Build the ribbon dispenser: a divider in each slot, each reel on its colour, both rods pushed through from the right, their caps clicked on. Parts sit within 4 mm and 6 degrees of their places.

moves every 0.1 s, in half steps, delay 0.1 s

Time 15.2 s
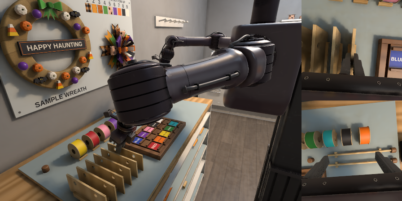C522 R509583533468593519550500586110e604517524 L462617396470594517550500587005e496525315

L502464501
L507438508
L517424521
L535446549
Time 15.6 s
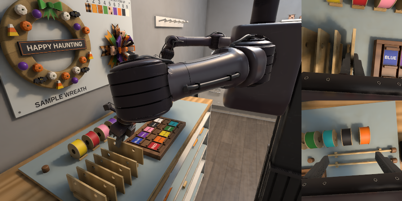C522 R508583532468593519550500586110e604517524 L463608397470594517550500587005e496523314

L549478575498500499500e460488578
L557496588
L556500589499500497500
L559500588e470498605
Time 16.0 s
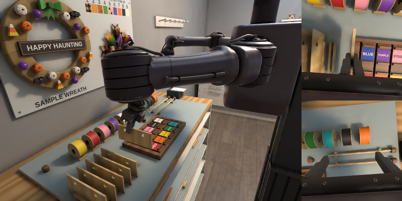C522 R509583533468593519550500586110e604517524 L474603413471594516550501587005e490520328

L562498586e480478612
L560498585e490462618
L558500586499502497500e500466619
L558500586e511470615
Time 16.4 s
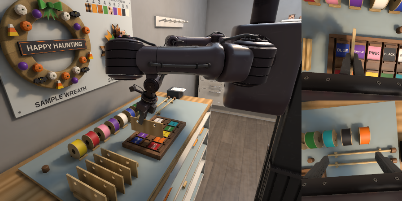C522 R509583533468593519550500586110e605517525 L486603433471595516550500587005e485516352

L558500586e519484612
L558498584501500498500e525496604
L558500584e537484603
L557500583501500498500e543488599
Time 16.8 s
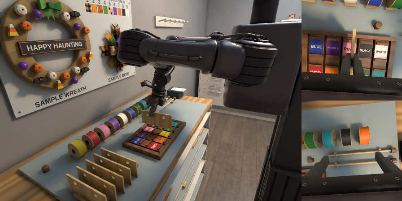C522 R509583533468593519550500586110e605517525 L499604452473595515550500587005e489512376

L557498583e546504591
L556498580499500497500
L550500573
L540506558
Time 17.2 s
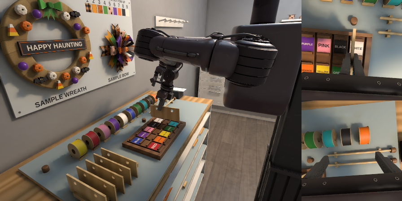C522 R509583533468593519550500586110e604517524 L511604471474596514550500587005e500511396

L530512540
L518516519
L506516505
L501508498
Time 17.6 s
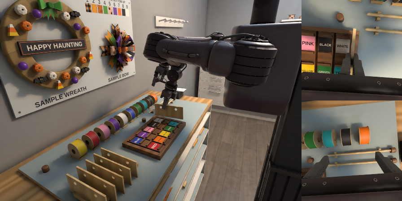C522 R509583533468593519550500586110e604517524 L517607479474596514550500587005e507514405

hold
hold
L502498496
hold
hold
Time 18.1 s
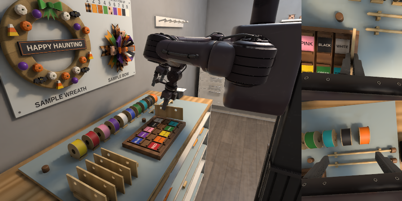C522 R509583533468593519550500586110e604517524 L517608479474596515550500587005e507515406

L500500496
L499500493
hold
hold
hold
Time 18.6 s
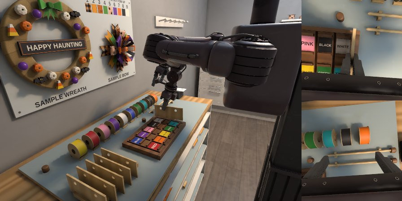C522 R509583533468593519550500586110e604517524 L516608478474596515550500587005e507515405

L501500498
L501504498
L501508498
L499510497
L499510497
